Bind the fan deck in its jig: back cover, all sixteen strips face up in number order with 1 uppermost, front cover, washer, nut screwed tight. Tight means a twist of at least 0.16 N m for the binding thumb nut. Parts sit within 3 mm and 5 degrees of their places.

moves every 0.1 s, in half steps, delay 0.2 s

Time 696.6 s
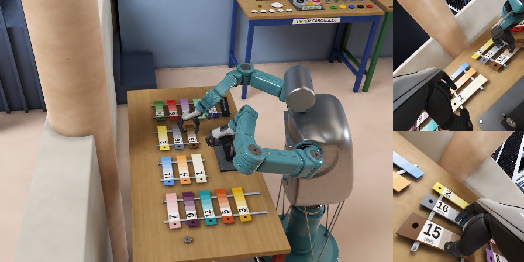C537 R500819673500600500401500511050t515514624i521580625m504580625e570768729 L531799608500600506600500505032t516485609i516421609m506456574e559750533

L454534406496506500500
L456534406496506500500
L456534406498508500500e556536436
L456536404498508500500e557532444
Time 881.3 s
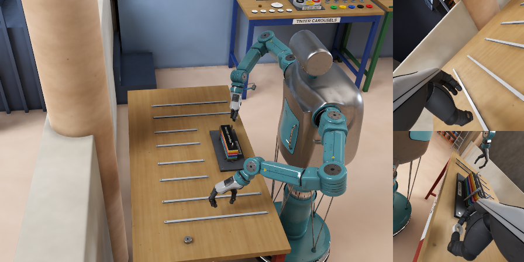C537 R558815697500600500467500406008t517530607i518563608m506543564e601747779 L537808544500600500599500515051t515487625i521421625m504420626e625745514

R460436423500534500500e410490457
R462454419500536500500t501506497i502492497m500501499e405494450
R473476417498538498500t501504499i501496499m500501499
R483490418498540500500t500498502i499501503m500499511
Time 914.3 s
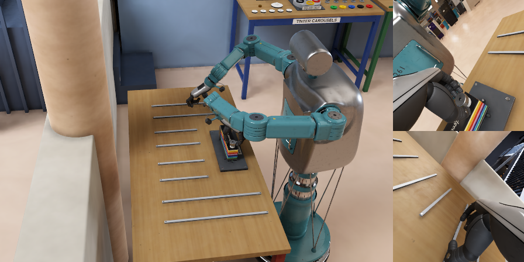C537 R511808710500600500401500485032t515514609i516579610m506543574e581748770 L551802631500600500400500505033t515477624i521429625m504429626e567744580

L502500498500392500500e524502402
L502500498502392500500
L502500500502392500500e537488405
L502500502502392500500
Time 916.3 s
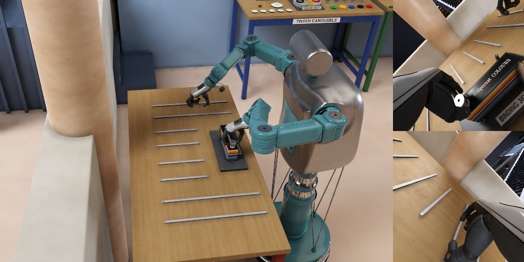C537 R511808710500600500401500485032t515514609i516579610m506543574e581748770 L551802632500600501593499537033t515477624i521429625m504429626e569741566

L498498500498394500500e491450592
L500498500498404500500
L500502498498422500500e494534538
L500500498500454500500
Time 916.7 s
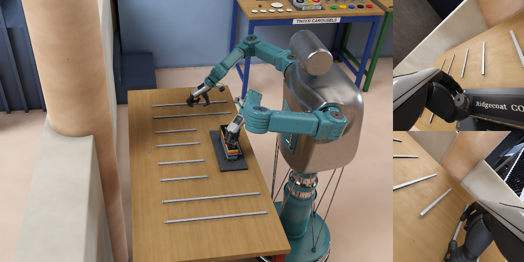C537 R511808710500600500401500485032t515514609i516579610m506543574e581748770 L551802632500600500545500589033t515477624i521429625m504429626e567734585

L500500500500484500500
L500500500
hold
hold
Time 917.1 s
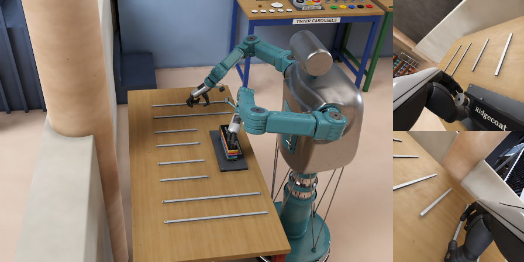C537 R511808710500600500401500485032t515514609i516579610m506543574e581748770 L551802632500600500533500594033t515477624i521429625m504429626e566738587

hold
Lt500495500i500505500m500506500
L498500498
Li500505500m500506500
Lt500496500i500505500m500500499
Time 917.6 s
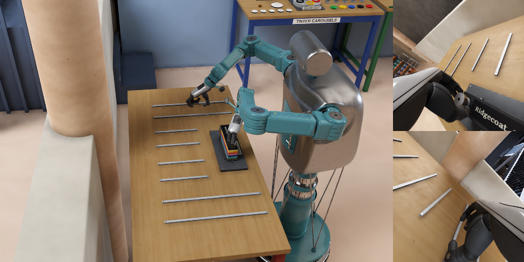C537 R511808710500600500401500485032t515514609i516579610m506543574e581748770 L551802631500600500533500594025t515473624i521433625m504433626e566738587

Lt500501500i500505500
Lt500498499i500502499m501503499
Lt500492498i500505498m501506499
L500500500500502500500
L502500502500514500500t501491498i500506498
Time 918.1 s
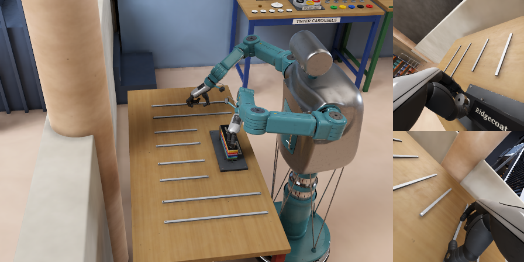C537 R511808710500600500401500485032t515514609i516579610m506543574e581748770 L550802631500600500533500594022t515472624i521435625m504435625e566738586

L502500502500534500500t501491498e503472492
L500500502500566500500e506456475
L500500502500592500500i500507498m500505498
L502500500500604500500t500490497
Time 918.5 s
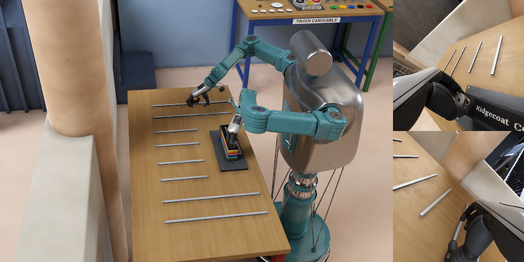C537 R511808710500600500401500485032t515514609i516579610m506543574e581748770 L551802631500600500563500577021t516471624i521435625m504435625e567733584

L502500500500606500500t500488497i500508498m500506498
L502500500500608498500t500486496i499508498
L502500500500608498500e531486404
L502500500500608500500
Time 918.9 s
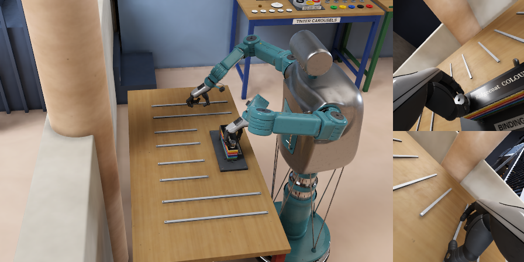C537 R511808710500600500401500485032t515514609i516579610m506543574e581748770 L551802632500600500599500510021t516471624i521436625m504435625e570729568

L502500498500606500500e543488410
L502500498500606498500e541482432
L502502498500602498500e535466457
L500500498502582498500
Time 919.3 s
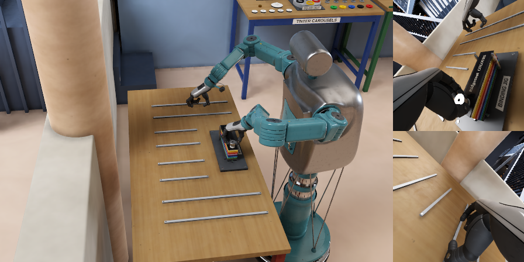C537 R511808710500600500401500485032t515514609i516579610m506543574e581749770 L552802631500600499578499438021t516471624i521436625m504435625e578726551

L500500500502560498500
L498500500500548500500
L498500500500544500500t499489497i500506498e500482510
L498500500500546500500t498491498i500505499e497536483
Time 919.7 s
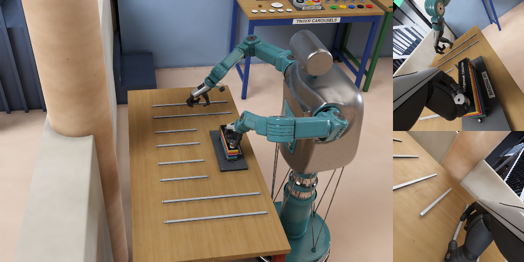C537 R511808710500600500401500485032t515514609i516579610m506543574e581748770 L552802631500600500547500412021t516471624i521436625m504435625e582717550

L498500502500556500500e491588468
L500500500500564500500i500504499m501504499e491610470
L500500500500568500500t499489497i500505499e487610490
L500500498500582500500t499487496i500506498m500505498
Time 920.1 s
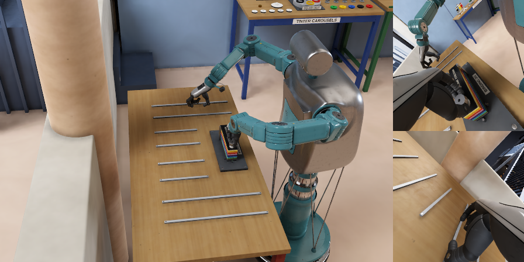C537 R511808709500600500401500485032t515514609i516579610m506543574e581748770 L551802631500600500505500400021t516472624i521436625m504436625e580731546

L500502498500598500500t499485496
L500500500500608500500t499486496i499507498m500506497
L500500500500610500500
L500500502500610500500e460510597
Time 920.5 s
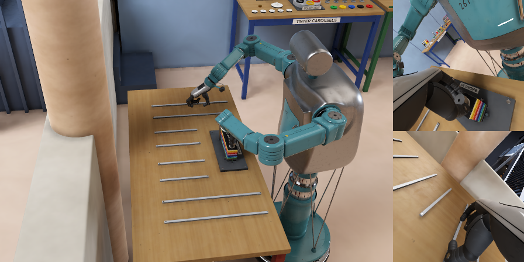C537 R511808709500600500401500485032t515514609i516579610m506543574e581748770 L551802630500600500439500421021t516472624i521436625m504436625e574746554

L498500502500610502500
L498500502500610502500e474484599
L497500504498608502500
L497500504498608502500e488482587
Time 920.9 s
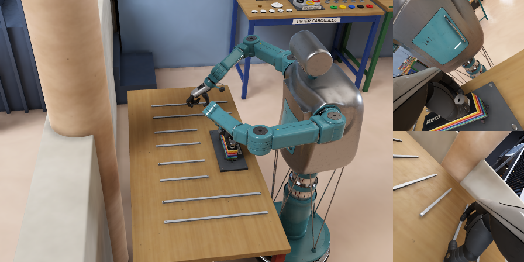C537 R511808709500600500401500485032t515514609i516579610m506543574e581748770 L551802630501600501403501478021t516472624i521436625m504436625e568746573

L497500504498608502500
L497500504498598502500
L499500504500582502500
L499500504500552502500
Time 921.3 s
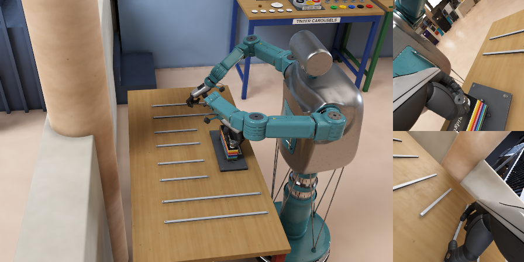C537 R511808710500600500401500485032t515514609i516579610m506543574e581748770 L551802630501600500417501556021t517471624i521436625m504436625e566744588

hold
Lt497487496
hold
Lt497490497i500506498m501505498
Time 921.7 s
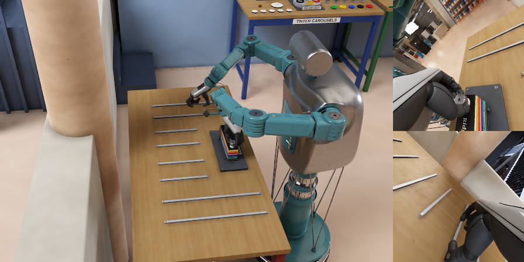C537 R511808709500600500401500485032t515514609i516579610m506543574e581748770 L551802630501600500427501568021t516471624i521436625m504435625e566744590

Lt499496499i500502499m500502499
L500498502t500501500i500499500m499500500
Lt500501500m500499500
Lt500502500i500499500m500499500
Lt500502500i500498500m500498500
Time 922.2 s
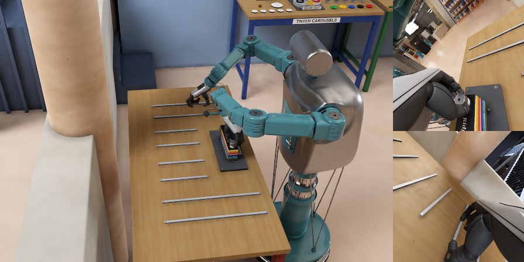C537 R511808710500600500401500485032t515514609i516579610m506543574e581748770 L551802631501600500427501568024t517472624i521434625m503434625e566744590

Lt500504500i500497500m500497500
L500500500500500502500t500503500i499497500
Lt500502500m500498500
Lt499501500
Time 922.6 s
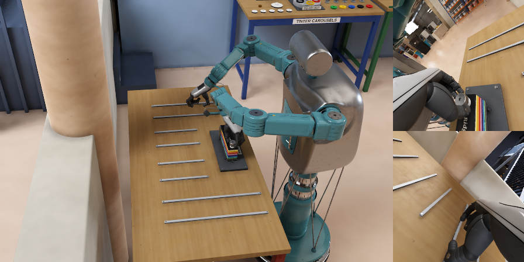C537 R511808710500600500401500485032t515514609i516579610m506543574e581748770 L551802631500600500427500568030t517476624i521431625m504431625e566743590

Li500499500
L498500500500486500500m501499500
L500502500500468500500
L500502498500438500500
L500502498500410500500e503498458
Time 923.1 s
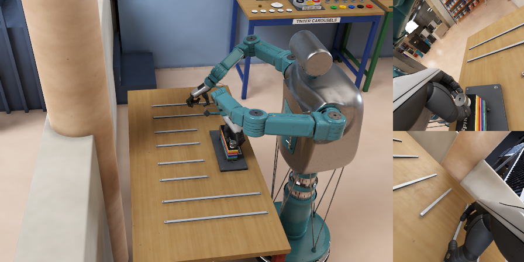C537 R511808710500600500401500485032t515514609i516579610m506543574e581748770 L551802631500600500423500563032t516476624i521429625m504430625e566744589

L502500498500396500500e503490444
L502498498500392500500
L502500498500392500500
L500500500500392500500
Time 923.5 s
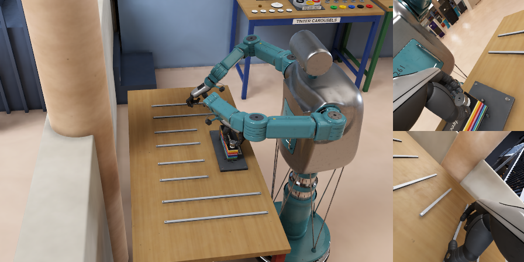C537 R511808710500600500401500485032t515514609i516579610m506543574e581748770 L551802631499600500400499504032t516476624i521429625m504429625e567744578

L502500500500392500500e527502405
L502500500502392500500
L502500500502392500500e541482407
L502500500502394500500
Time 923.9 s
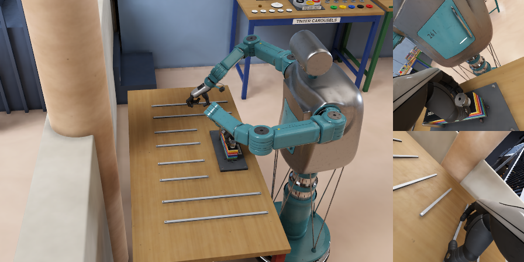C537 R511808710500600500401500485032t515514609i516579610m506543574e581748770 L551802631500600499427499432032t516477624i521429625m504429625e572745558

L502500502502402500500e535456443
L502500502502412500500
L502498502500420500500
L502498502500428500500
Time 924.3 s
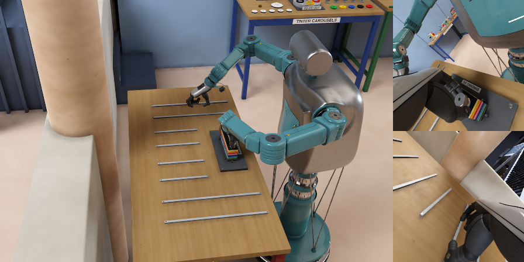C537 R511808710500600500401500485032t515514609i516579610m506543574e581748770 L551802631500600499493499400032t516477624i521429625m504429625e580736545

L502500502502434500500e509464497
L502500502502436498500e503516492
L500500500500426498500e497546491
L496500499500414500500
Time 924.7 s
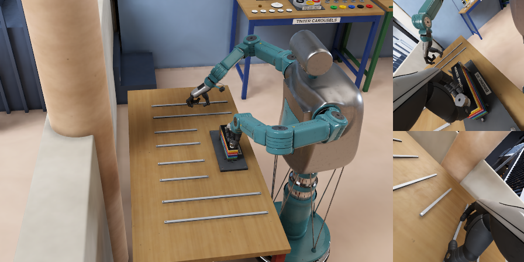C537 R511808710500600500401500485032t515514609i516579610m506543574e581748770 L552802631501600499547499412032t516477624i521429625m504429625e582730544

L495498503502406502500
L495498503502398502500
L495498503500392502500e453516578
L496500501500392500500
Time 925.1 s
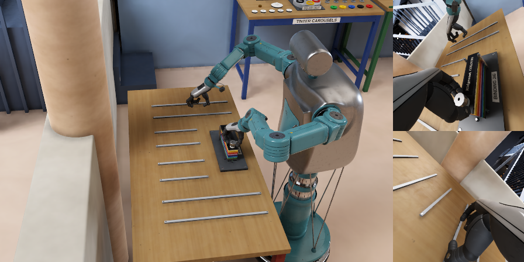C537 R511808710500600500401500485032t515514609i516579610m506543574e581748770 L552802631501600500587499451032t516477624i521429625m504429625e577738549

L498500502498392500500e458514599
L500502500498392500500e467508606
L500502500498392500500e475480603
L498500500498390500500e484482591
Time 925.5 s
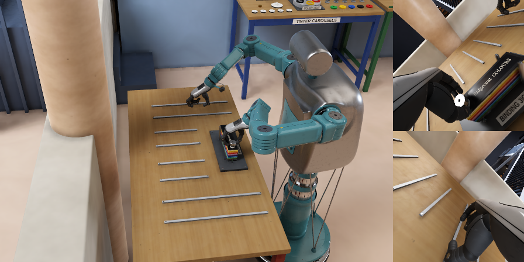C537 R511808710500600500401500485032t515514609i516579610m506543574e581748770 L551802632500600501596499527032t516477624i521429625m504429625e569741569

L498498500498398500500
L500500500498412500500e495518554
L500502498500438500500
L500500500500470500500
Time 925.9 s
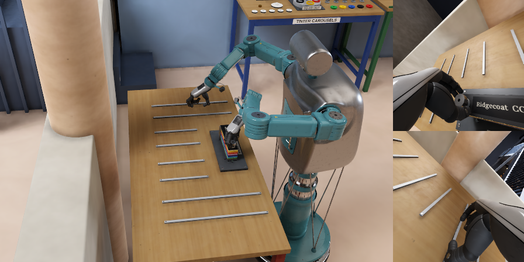C537 R511808710500600500401500485032t515514609i516579610m506543574e581748770 L551802631500600500545500589032t516477624i521429625m504429625e566741584

hold
L500500500
hold
Lt499496500i500505500m500505500
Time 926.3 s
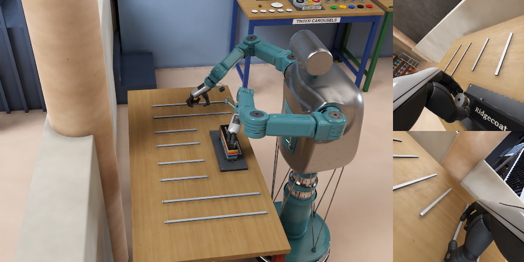C537 R511808710500600500401500485032t515514609i516579610m506543574e581748770 L551802631500600500533500594032t516477624i521429625m504429625e566742586

hold
Li500505500m500505500
Lt500497501i501500500m499500500
Lt500499500i500502499m500501499
Lt501493498i500506498m500503498
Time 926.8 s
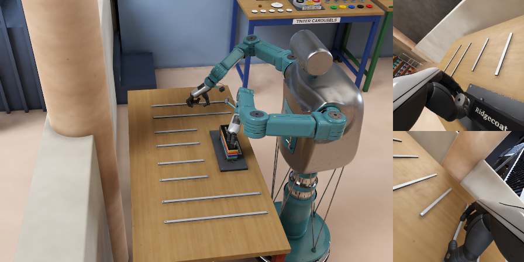C537 R511808710500600500401500485032t515514609i516579610m506543574e581748770 L551802631500600500533500594025t515473624i521433625m504433625e566742586

Lt501487496i499510497m500506498
Lt501486496i500510497
L500500500500508502500t501492498i500507498m500504499e500488500
L500500500500522502500e501472496
L500500502500550500500
L500500502500580498500i499507499
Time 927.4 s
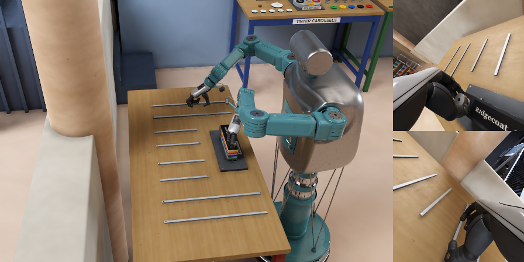C537 R511808710500600500401500485032t515514609i516579610m506543574e581748770 L551802631499600500540500592023t516472624i521434625m504434625e566739585

L502500502500600500500e509466443
L502500500500606500500t500490497i500508498
L502500500500608500500t500488497i500509498
L502500500500608498500t500486496i500510497m501504499e529478407
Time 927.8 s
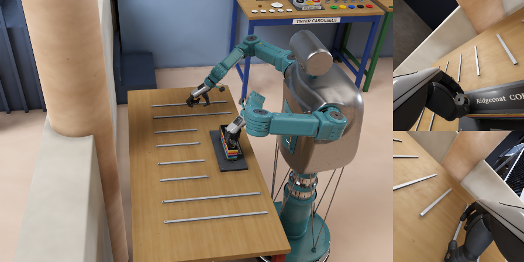C537 R511808710500600500401500485032t515514609i516579610m506543574e581748770 L551802631500600500588500548023t516472624i521434625m504435625e568733574

L502500500500608498500
L502500500500608500500i499510497m500505499e543486408
L502500500500606500500
L502502498500604498500e537474445
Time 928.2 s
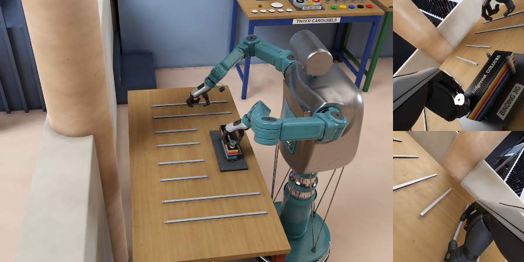C537 R511808710500600500401500485032t515514609i516579610m506543574e581748770 L551802631500600500596500471022t515472624i521435625m504435625e575729555

L502502498500594498500
L500500498502574498500
L500500498502556498500e508456511
L500500500500550500500e500476512
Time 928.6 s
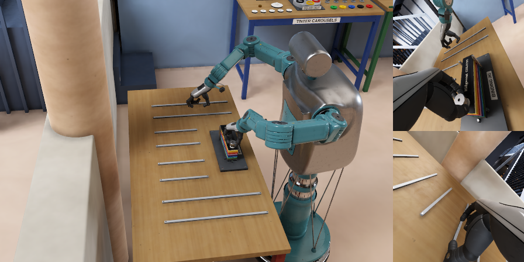C537 R511808710500600500401500485032t515514609i516579610m506543574e581749770 L552802631500600500557500418022t515472624i521435625m504435625e581723547

L498500502498550500500e493526493
L498500500500556500500t501488497i500508498m501503499e494578473
L500500500500564500500t500489497i500507498e492602476
L500500500500568500500t500487497i500509498m501503499e489604492
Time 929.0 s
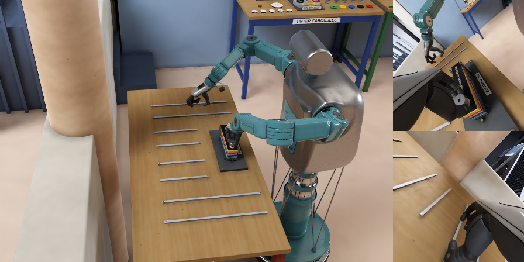C537 R511808709500600500401500485032t515514609i516579610m506543574e581748770 L551802631500600500518500402022t515472624i521435625m504435625e581727546

L500500500500580500500t500485496i499510497m500504498e481590519
L500502498500596500500
L498502500500608500500
L498500500500610500500m501504499e458516586
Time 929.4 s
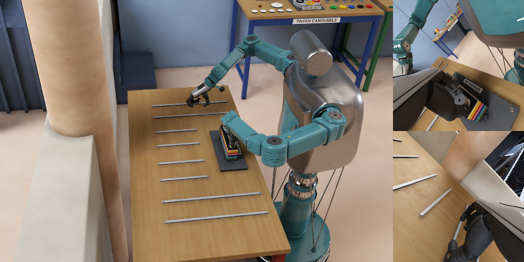C537 R511808710500600500401500485032t515514609i516579610m506543574e581748770 L552802631500600500467500406022t515472624i521435625m504435625e577745549

L498500500500608502500
L498500502500608502500e466492598
L498500502498610502500e472484603
L498500502498610502500
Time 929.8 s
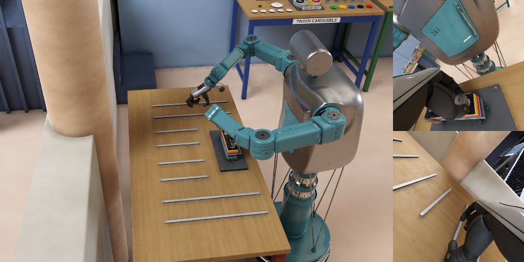C537 R511808709500600500401500485032t515514609i516579610m506543574e581748770 L551802630501600501406501466022t515472624i520435625m504435625e569748568

L498500502498608502500
L498500502500608502500
L497500504499598504500
L497500504497584504500e500482538
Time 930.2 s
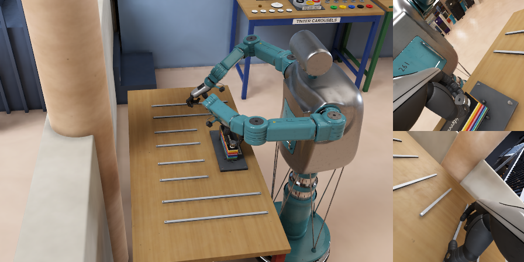C537 R511808710500600500401500485032t515514609i516579610m506543574e581748770 L551802630501600501409501542022t516472624i520435625m505435625e566747585

L498500502497554504500
L500500502498524502500
hold
hold
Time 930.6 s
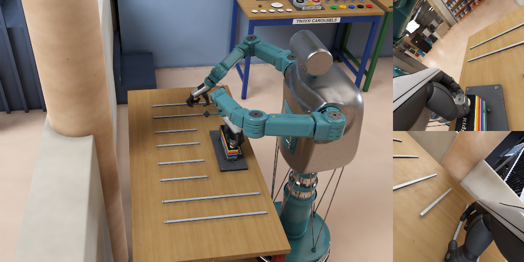C537 R511808710500600500401500485032t515514609i516579610m506543574e581748770 L551802631501600500427501568022t516472624i520435625m505435625e566744590

R500500500 L498500502t499488497i500509498m500504499
Lt500495499i500504499m500502499
Lt500501500i499500500m500499500
Lt500501500i500499500
Lt500502500i500498500m500498500
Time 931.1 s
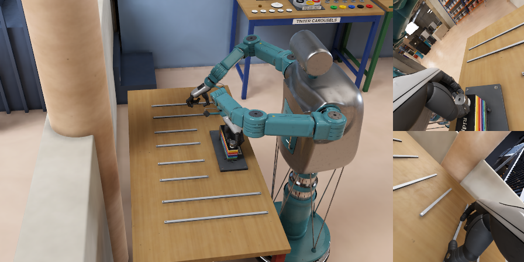C537 R511808709500600500401500485032t515514609i516579610m506543574e581748770 L551802631501600500427501568025t516473624i520433626m504434626e566744590

Lt500502500i500498500m500498500
Lt500503500i500497500m500497500
Lt500502500
Lm500497500
Lt500501500
hold
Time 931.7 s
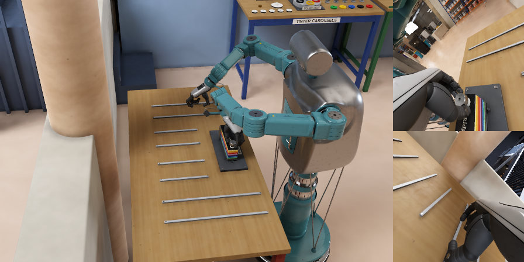C537 R511808710500600500401500485032t515514609i516579610m506543574e581748770 L551802631500600500427501569032t516476624i521429626m504429626e566744590

L500500500500488500500
L500500500500470500500
L500500498500440500500e500504476
L502500498500412502500e500492460
L500500498500396502500e503492442
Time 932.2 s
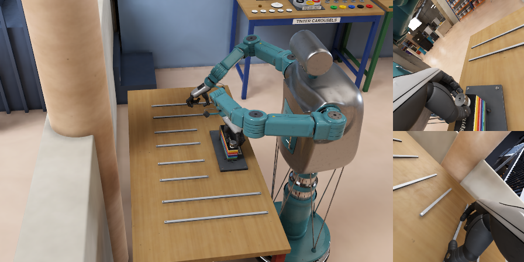C537 R511808710500600500401500485032t515514609i516579610m506543574e581748770 L551802631500600500414500550032t516476624i521429626m504429626e566745588

L502500498502394500500
L502502498502392498500
L502500498500392498500
L502500500500392500500e528502403
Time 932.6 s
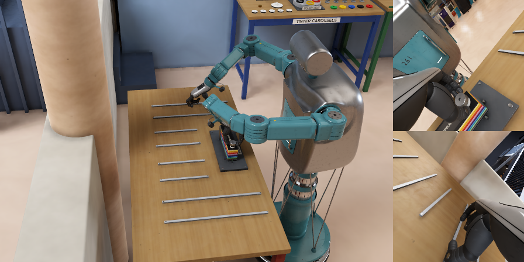C537 R511808710500600500401500485032t515514609i516579610m506543574e581748770 L551802631499600500401499486032t516476624i521429626m504429626e568746573

L502500500500392500500
L502500500502392500500e539484409
L502500500502394500500
L502498500502402500500
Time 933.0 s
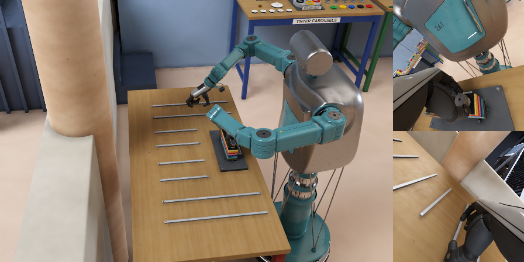C537 R511808710500600500401500485032t515514609i516579610m506543574e581748770 L551802631500600499440499420032t516476624i521429626m504429626e574745554

L500498502500410500500e529450460
L500500502500418500500
L502500502502428500500
L504500503502434500500e509462497
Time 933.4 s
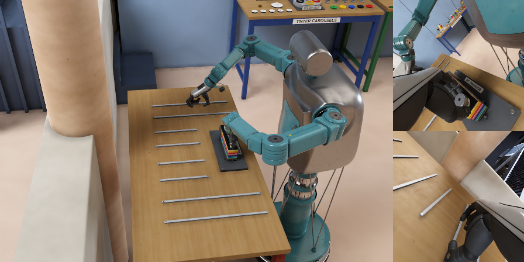C537 R511808710500600500401500485032t515514609i516579610m506543574e581748770 L551802631500600499513499401033t516476624i521429626m504429626e581735544

L502500502500436498500e503504494
L500500502500426498500e497542495
L496500499500414500500
L496498501500402502500
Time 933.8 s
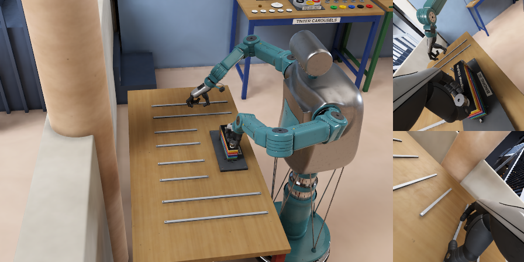C537 R511808710500600500401500485032t515514609i516579610m506543574e581748770 L552802631501600499558499419033t516477624i521429626m504429626e581734543

L495498503502396502500
L497498504502392502500
L498500502500392502500e454516596
L498500502498392500500
